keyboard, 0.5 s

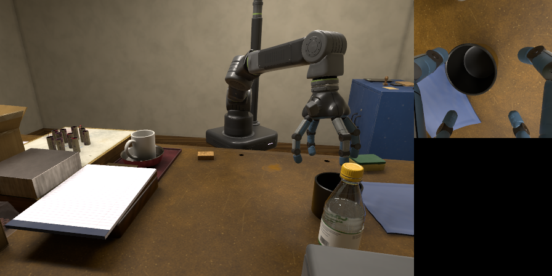R 284 257 573, 6 97 -24, -10 25 96, 121, tips 0 -68 147, 69 0 147, 0 69 146, -68 0 147. Camera 404, 0 34 94, 100 1 0

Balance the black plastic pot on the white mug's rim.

> d10 f7 s6
